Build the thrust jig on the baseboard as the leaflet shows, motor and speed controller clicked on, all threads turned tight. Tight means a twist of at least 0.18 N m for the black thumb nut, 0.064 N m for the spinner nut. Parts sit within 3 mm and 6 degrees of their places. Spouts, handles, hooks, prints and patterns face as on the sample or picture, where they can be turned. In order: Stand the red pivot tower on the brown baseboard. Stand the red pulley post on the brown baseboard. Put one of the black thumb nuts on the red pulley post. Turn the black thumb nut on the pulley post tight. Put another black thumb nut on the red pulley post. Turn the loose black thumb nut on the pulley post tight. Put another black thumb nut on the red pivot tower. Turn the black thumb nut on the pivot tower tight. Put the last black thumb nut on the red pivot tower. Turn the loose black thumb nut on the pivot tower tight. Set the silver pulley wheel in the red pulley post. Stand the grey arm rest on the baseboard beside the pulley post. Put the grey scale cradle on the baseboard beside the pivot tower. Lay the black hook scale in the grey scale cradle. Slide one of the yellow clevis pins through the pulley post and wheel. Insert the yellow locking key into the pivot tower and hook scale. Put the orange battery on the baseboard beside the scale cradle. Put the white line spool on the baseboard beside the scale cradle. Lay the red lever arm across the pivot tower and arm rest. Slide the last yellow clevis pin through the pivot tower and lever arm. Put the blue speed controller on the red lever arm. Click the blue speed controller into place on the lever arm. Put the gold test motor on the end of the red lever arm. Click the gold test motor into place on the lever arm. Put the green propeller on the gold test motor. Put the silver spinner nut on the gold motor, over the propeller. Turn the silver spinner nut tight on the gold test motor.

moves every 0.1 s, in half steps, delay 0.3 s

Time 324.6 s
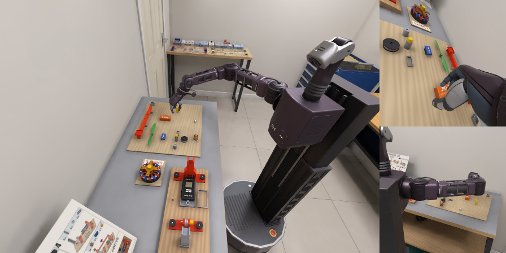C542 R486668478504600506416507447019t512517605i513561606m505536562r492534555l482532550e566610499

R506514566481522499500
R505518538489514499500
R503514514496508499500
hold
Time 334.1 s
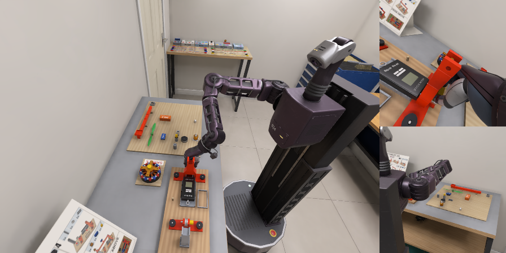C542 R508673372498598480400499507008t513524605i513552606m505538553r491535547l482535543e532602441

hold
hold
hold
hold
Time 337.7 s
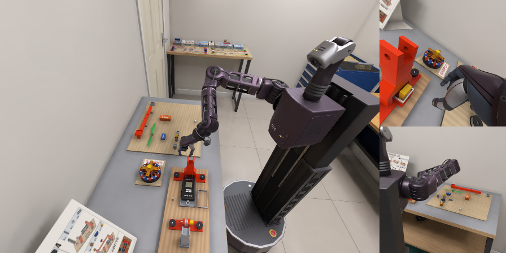C542 R502670388498598483400499507023t513515605i513566607m505536569r492534556l482533550e535598455

Rm502526502
hold
hold
hold
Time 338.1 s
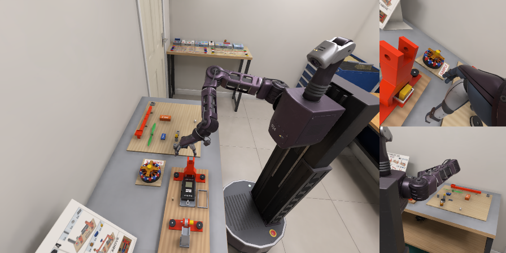C542 R502669388498598483400499507081t513491603i519589604m504583606r492534556l482533550e535598455

hold
R491494523t500501501i501500500m500499500e507490519
R481488548e515486544
R468484576502502500500e524482562
R461486592504502499500e527490565
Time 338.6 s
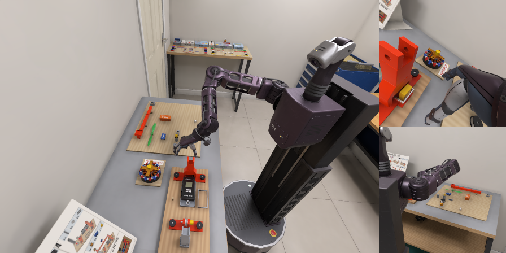C542 R502669388498598483400499507081t513489603i519588605m505590605r492534556l482533550e535598455

R455492598504502499500e532490568
R455498600506502499500e533496564
R457504601506502499500e535516565
R459506601506502499500
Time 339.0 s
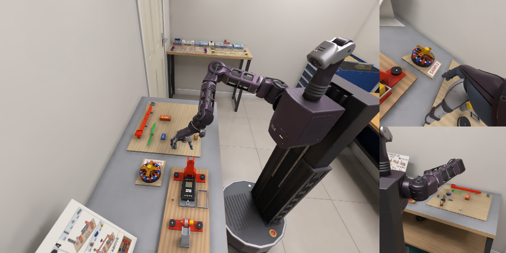C542 R496667401498599484400499508081t513490603i520587605m505589605r492534556l482533550e539596465

R462510602508502498500
R463510600508500500500
R466514601508500500500e529526542
R468516603506500500500e528526538
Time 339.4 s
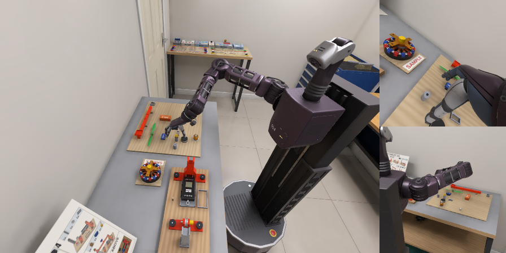C542 R487668421499599487400500509081t513490603i520587605m505589605r492534556l482533550e545597477

R469516607506500500500e527516532
R470514602506498500500
R470514602506498500500
R468514603508500500500e512524514
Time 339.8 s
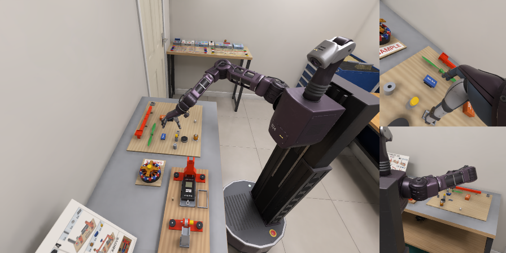C542 R480671442500600492400501509081t513490603i520587605m505589605r492534556l482533550e551601485

R468512603509500502500e506522507
R470508594
R476512570504498501500
R487518540
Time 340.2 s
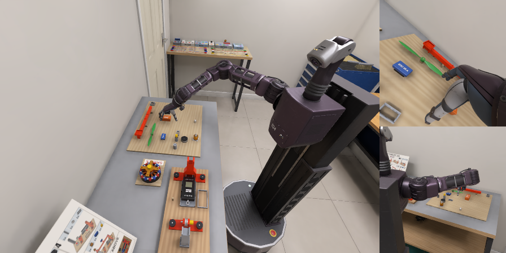C542 R474674463500600496400500508081t513490603i520587605m505589605r492534556l482533550e554604489

R494514516
R499506504502500501500
hold
R503498497
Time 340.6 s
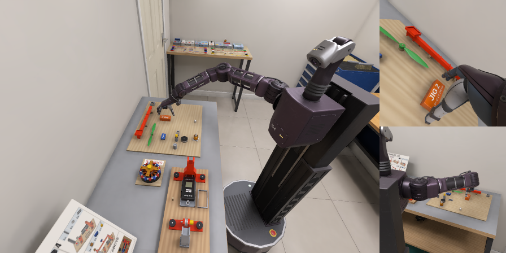C542 R469677478500600499400500507081t513490603i520587605m505589605r492534556l482533550e553607488

hold
hold
hold
R499510496
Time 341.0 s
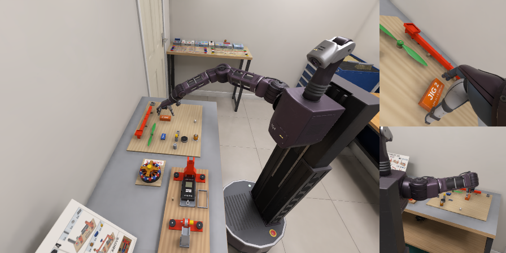C542 R468678478500600500400500507081t513490603i520587605m505589605r492534556l482533550e553608488

R497522495
R497528495
R499524496
R501514498
hold
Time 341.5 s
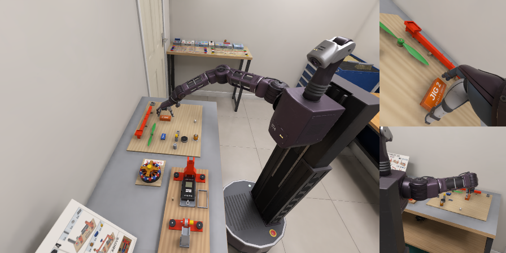C542 R468681478500600500400500507081t513490603i520587605m505589605r492534556l482533550e552609487

hold
hold
hold
hold
hold
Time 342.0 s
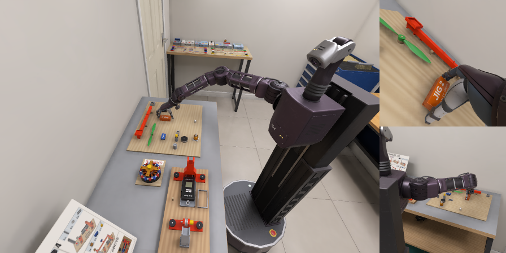C542 R467683478500600500400500507081t513490603i520587605m505589605r492534556l482533550e551611486

hold
Rt500508501i500496500m500495500
Ri500496500
Rt500507501i500498500m500495500
Rt500501500i500505498m500495500
Rt500499500m500495500
Rm500495500
Rm500495500
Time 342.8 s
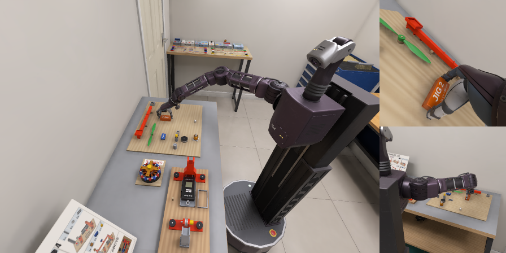C542 R467683478500600500400500507073t513496604i520581607m505583605r492534556l482533550e551611486

Rt500501500m500495500
Rt500507501i500502499m500498500
Rt500516502i500497501m500495500r500500498l500500498
Rt500524501i500493501m500491499l501500498
Rm500488499r500500497
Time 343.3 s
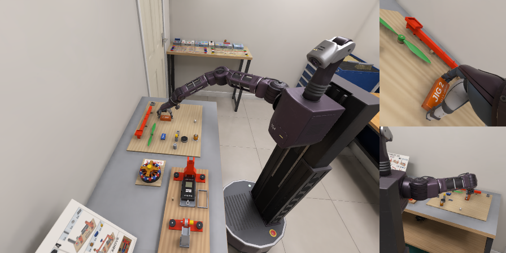C542 R467683478500600500400500507073t513495604i520583606m505578605r492534556l482533550e551611486

Ri500493501m500486499l501501498
Rt500520500r500500498
Rr500500498l500500498
Rr500500498l500500498
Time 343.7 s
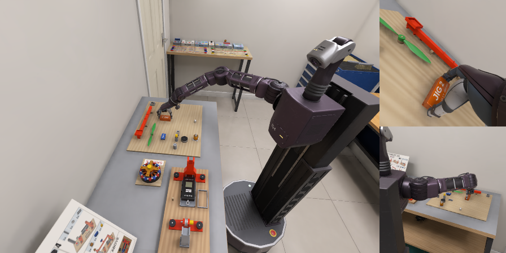C542 R467683478500600500400500507068t513500605i520581607m505579605r492534554l482533548e551611486

hold
R503496497r500500498l500500498
R504482499500502500500
R507468502500504500500
R517464512500512500500r500501498l500501499
R530468519500522500500
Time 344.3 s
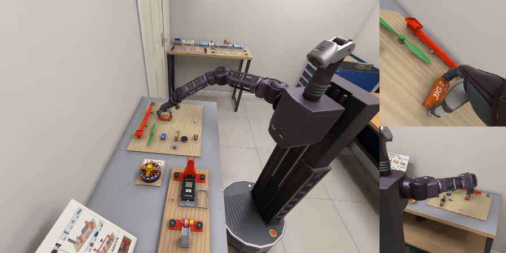C542 R467683478500600500400500507067t513500605i520580607m505579605r492533550l482534544e551611486

R537476524500528500500
R536480522500530500500
R533484516500526500500
R530488511500520500500
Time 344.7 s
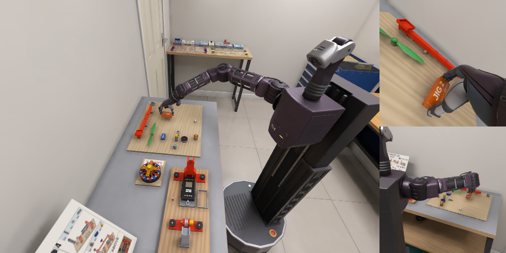C542 R471677481500600500402500518067t513500605i520580607m505579605r492534548l482534543e554608489

R520492505
R511496501500504500500
hold
R501498498
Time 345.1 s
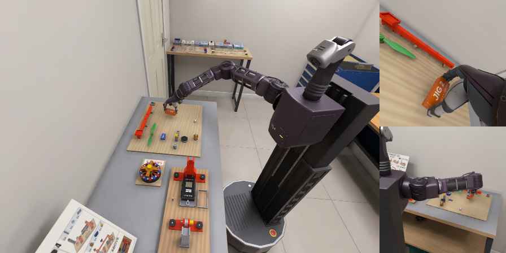C542 R477675484500600500406500533067t513500605i520580607m505579605r492534548l482534543e559606494

hold
R501496498
R501488498e497484495
R501476498e497472497
R501464498e498460499
R504456499e500456500
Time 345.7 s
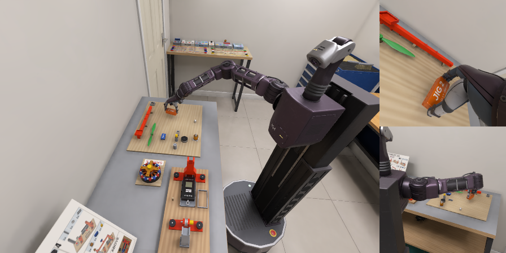C542 R477675485500600500406500534067t513500605i520580607m505579605r492534548l482534543e560606495

R502444500e500448500
R502436500e502446501
R501442498e502452501
R503452497e502458501
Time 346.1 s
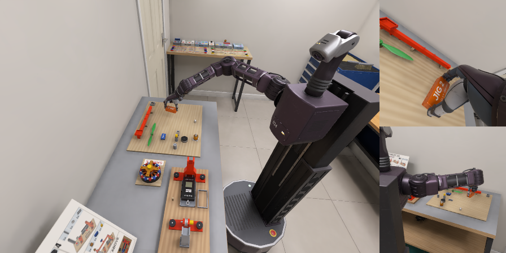C542 R477669484500600499406500534067t513500605i520580607m505579605r492534548l482534543e560599495

R503462497e502464501
R502462500e500464500
R502464500e500464500
R501456498e500460500
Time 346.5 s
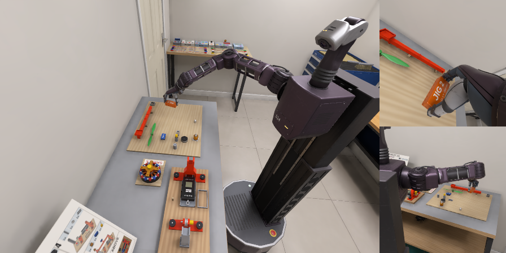C542 R477658484500600500406500534067t513500605i520580607m505579605r492534548l482534543e560589495

R503454497e498460500
R501452498e500456500
R501454498e500456500
R501448498t499519500r500501499l500501499e500450500
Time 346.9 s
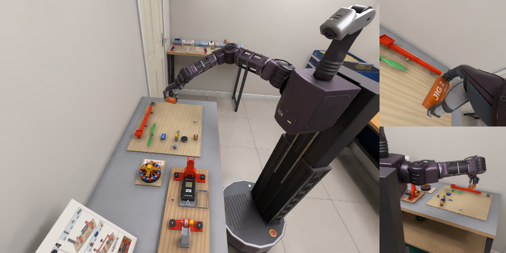C542 R477651485500600500406500534067t513500605i520580607m505579605r492534548l482534543e560582495

R503448497e500450500
R503450497e502452501
R503452497e500454500
R502452500e500454500
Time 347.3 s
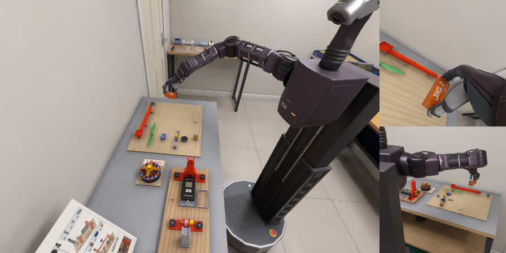C542 R477641485500600500406500534067t513500605i520580607m505579605r492535548l482535543e560573495

R502452500e500456500
R501458498e500460500
R503458497e500460500
R503462497e500462500
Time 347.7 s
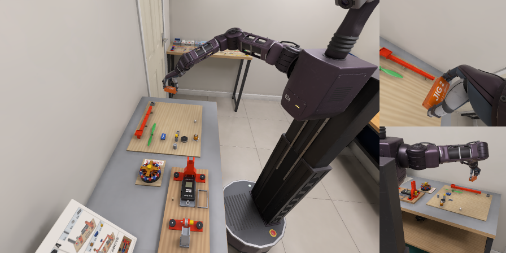C542 R477632485500600500406500534067t513500605i520580607m505579605r492535547l482535542e560563495

R503468497e498466499
R501478498e495474497
hold
hold
